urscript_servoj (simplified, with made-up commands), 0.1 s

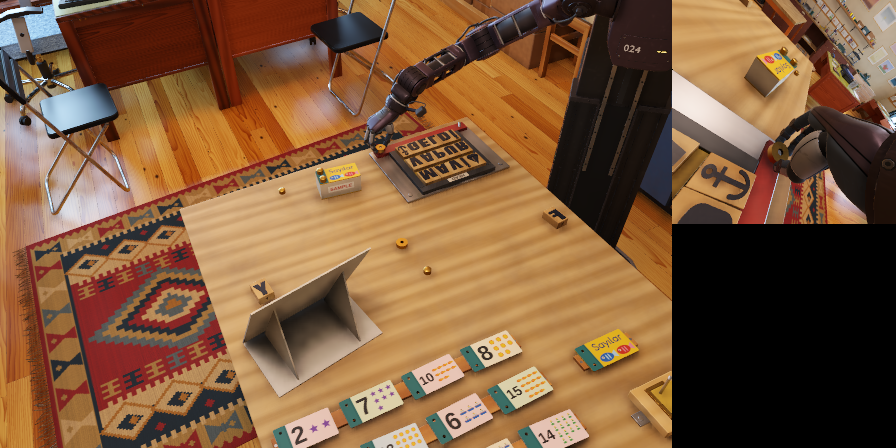R joints -30 43 40 90 35 -55 28, 283 -591 33, 1 0 -100, 64 -77 1, 15, tips 6 25 103, 18 55 105, 0 50 103, -8 36 47, -19 35 43. Torso joints 773. Base. Camera 1515 -167 1005, -65 -31 -70, -37 93 -7
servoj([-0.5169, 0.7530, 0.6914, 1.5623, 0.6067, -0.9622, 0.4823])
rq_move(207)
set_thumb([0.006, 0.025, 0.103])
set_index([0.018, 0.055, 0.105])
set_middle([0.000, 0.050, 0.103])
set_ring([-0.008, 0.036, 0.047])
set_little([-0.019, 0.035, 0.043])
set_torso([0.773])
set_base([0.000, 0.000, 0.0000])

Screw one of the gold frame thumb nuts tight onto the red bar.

servoj([-0.5085, 0.7533, 0.6867, 1.5650, 0.5940, -0.9745, 0.4979])
rq_move(254)
set_thumb([0.025, 0.063, 0.082])
set_index([0.016, 0.032, 0.095])
set_middle([0.004, 0.043, 0.100])
set_little([-0.018, 0.035, 0.043])
set_base([0.000, 0.000, 0.0001])
